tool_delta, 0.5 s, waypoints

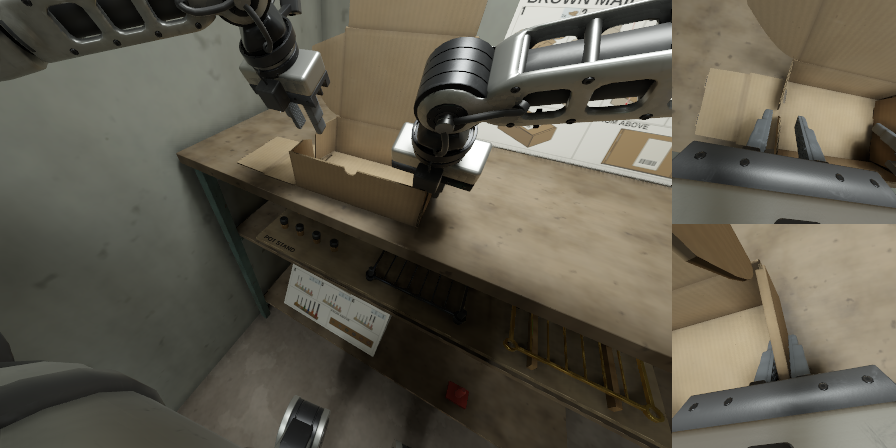R 158 252 342, 24 86 45, 86 2 -51, 14. L -47 179 433, 25 86 44, 86 0 -51, 32. Base. Head 20 45. Camera 279, 0 70 71, 100 0 0

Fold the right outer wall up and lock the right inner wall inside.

R501499503500500499492 L500499506500500500500 B500500500 E499500
